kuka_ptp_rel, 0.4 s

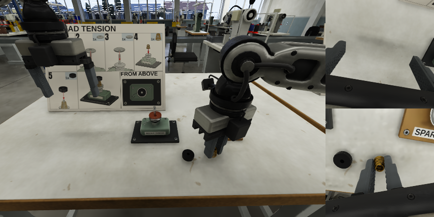R joints 105 28 -89 112 -75 93 -130, 360 -62 20, 0 0 -100, 56 -83 0, 17. L joints 145 58 -124 102 119 -99 50, 391 305 124, 0 0 -100, 21 -98 0, 110. Torso joints 237. Base. Head 11 33. Camera 127 17 279, 82 16 -55, 19 -98 0

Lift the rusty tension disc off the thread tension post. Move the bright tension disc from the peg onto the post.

R: PTP_REL {A1 0.30, A2 0.06, A3 -0.84, A4 0.12, A5 -0.01, A6 -0.71, A7 -0.17}
R: GRIP(33.2)
L: PTP_REL {A1 0.00, A2 -0.06, A3 0.01, A4 -0.05, A5 0.03, A6 -0.02, A7 0.00}
